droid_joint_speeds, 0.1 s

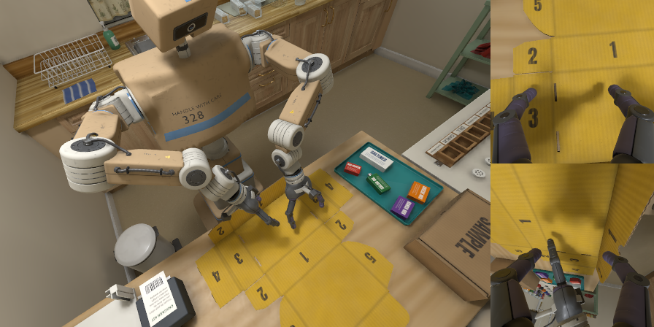R joints 110 15 -117 93 -39 9 -3, 467 -28 963, 20 44 -87, -98 8 -19, 92, tips 0 -54 146, 0 54 147. L joints 98 3 -112 79 -63 -19 -103, 536 89 902, 50 0 -87, 1 -100 0, 108, tips 0 63 146, 0 -62 146. Torso joints 498. Base. Camera 717 -183 1609, -55 25 -80, 54 83 -12

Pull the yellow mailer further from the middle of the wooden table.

[-0.04, 0.00, 0.00, -0.12, 0.03, 0.12, -0.07, 0.27, 0.000, 0.000, 0.000, 0.000, 0.000, 0.000, 0.02, 0.02, 0.01, 0.03, -0.02, 0.00, 0.01, 0.13, 0.000, 0.000, 0.000, 0.000, -0.010, -0.003, 0.000, 0.000, 0.000, 0.00]
